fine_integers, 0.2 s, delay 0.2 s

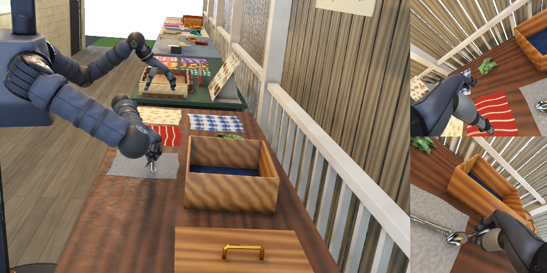R 451 -45 85, 0 0 -100, 92 -39 0, 0, tips 15 43 124, 23 53 125, 7 52 125, -10 42 60, -22 41 54. L 555 302 262, 0 0 -100, -100 0 0, 96, tips 15 12 123, 21 -106 124, 4 -106 125, -13 -107 122, -28 -104 102. Base. Camera 152 -1453 686, 32 89 -33, 95 -31 8
45089,-4547,8545,26209,17287,-61,0,1538,4345,12369,2332,5322,12511,655,5213,12477,-980,4171,5993,-2166,4072,5408,55504,30207,26189,22213,-22209,-9,9600,1510,1202,12308,2107,-10567,12423,401,-10620,12530,-1250,-10690,12154,-2810,-10438,10221,0,0,0

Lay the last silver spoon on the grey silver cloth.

46483,601,8417,26852,16274,-18,0,1564,4662,12346,2310,5134,12436,636,5037,12395,-986,4179,6024,-2136,4074,5408,55495,30186,26197,22211,-22209,0,9600,1510,1202,12308,2107,-10567,12423,401,-10620,12530,-1250,-10690,12154,-2810,-10438,10221,7,0,0
